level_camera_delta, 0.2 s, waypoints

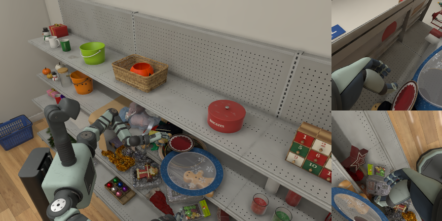R 79 1156 710, 52 13 85, -7 99 -11, 44, tips 13 11 104, 17 67 105, 3 68 105, -11 68 102. L -1 1028 1112, 71 67 22, -65 74 -17, 32, tips 13 -17 104, 18 -62 105, 3 -62 105, -10 -62 102. Camera 2079, 0 58 82, 100 0 0

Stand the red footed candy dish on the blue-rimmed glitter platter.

R500500500500500500499t500500500i500500500m500500500r500500500 L484533535500496496499t500500500r500500500
